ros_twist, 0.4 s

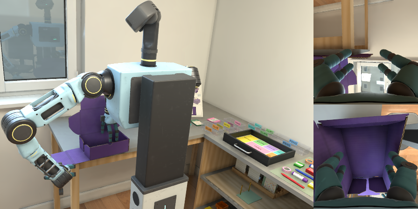R 404 10 865, 0 0 -100, -100 0 0, 100, tips 19 -58 131, 19 58 131, -19 58 131, -19 -59 131. L 294 306 779, 89 -16 -42, 19 98 2, 57, tips 18 36 119, 19 -37 119, -19 -36 119, -19 37 119. Base. Camera -884 557 1542, 79 -52 -32, -52 -85 9

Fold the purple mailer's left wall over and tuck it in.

right_twist: {linear: {x: -0.001, y: 0.000, z: -0.147}, angular: {x: -0.01, y: 0.01, z: 0.03}}
right_gripper: {position: 0.100}
right_thumb: {thumb_x: 0.000, thumb_y: 0.000, thumb_z: 0.000}
right_index: {index_x: 0.000, index_y: 0.000, index_z: 0.000}
right_middle: {middle_x: 0.000, middle_y: 0.000, middle_z: 0.000}
right_ring: {ring_x: 0.000, ring_y: 0.000, ring_z: 0.000}
left_twist: {linear: {x: 0.074, y: 0.007, z: -0.064}, angular: {x: -0.02, y: -0.30, z: 0.37}}
left_gripper: {position: 0.056}
left_thumb: {thumb_x: 0.000, thumb_y: 0.000, thumb_z: 0.000}
left_index: {index_x: 0.000, index_y: 0.000, index_z: 0.000}
left_middle: {middle_x: 0.000, middle_y: 0.000, middle_z: 0.000}
left_ring: {ring_x: 0.000, ring_y: 0.000, ring_z: 0.000}
cmd_vel: {linear: {x: 0.000, y: 0.000}, angular: {z: 0.000}}
